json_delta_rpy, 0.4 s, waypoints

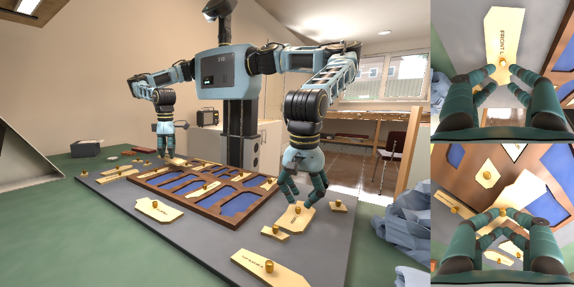R 397 -26 84, -1 -1 -100, 75 66 -2, 7, tips 18 -11 131, 19 13 131, -19 6 128, -19 -5 128. L 392 475 60, -17 0 -99, -1 -100 0, 20, tips 19 18 131, 19 -18 131, -19 -18 131, -19 18 131. Base. Camera 866 580 281, -77 -60 -20, -62 79 0

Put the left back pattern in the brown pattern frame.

{"right": {"position": {"x": 28.9, "y": 67.7, "z": -0.9}, "rotation": {"roll": 0.4, "pitch": -0.6, "yaw": -47.2}, "grip": 0.00, "thumb": {"thumb_x": 0.0, "thumb_y": 10.4, "thumb_z": -4.1}, "index": {"index_x": 0.0, "index_y": -16.7, "index_z": -6.9}, "middle": {"middle_x": 0.0, "middle_y": -8.3, "middle_z": -3.9}, "ring": {"ring_x": 0.0, "ring_y": 7.9, "ring_z": -3.5}}, "left": {"position": {"x": -0.2, "y": -0.2, "z": 0.1}, "thumb": {"thumb_x": 0.0, "thumb_y": -0.7, "thumb_z": 0.0}, "index": {"index_x": 0.0, "index_y": -0.1, "index_z": -0.1}, "middle": {"middle_x": 0.0, "middle_y": 0.4, "middle_z": -0.2}, "ring": {"ring_x": 0.0, "ring_y": -0.4, "ring_z": -0.2}}, "base": {"forward": -0.1, "left": 0.1, "turn_left": 0.0}}
